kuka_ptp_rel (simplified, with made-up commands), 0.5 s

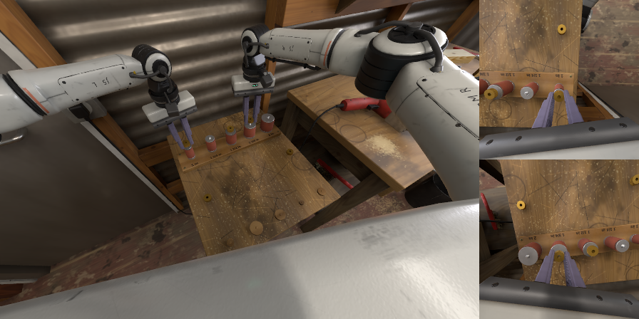R joints 94 16 -105 52 -78 82 -146, 608 -157 856, -1 0 -100, 0 100 0, 24. L joints 90 19 -96 73 -88 84 79, 541 93 853, 0 0 -100, -42 91 0, 25. Torso joints 318. Base. Head -12 55. Camera 141 -15 1276, 56 -12 -82, -21 -98 0

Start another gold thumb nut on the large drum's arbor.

R: PTP_REL {A1 -0.31, A2 -0.06, A3 -0.58, A4 0.14, A5 -0.11, A6 -0.75, A7 14.02}
R: GRIP(14.4)
L: PTP_REL {A1 -0.01, A2 -0.04, A3 0.00, A4 -0.08, A5 0.01, A6 0.01, A7 -0.04}
L: GRIP(13.5)
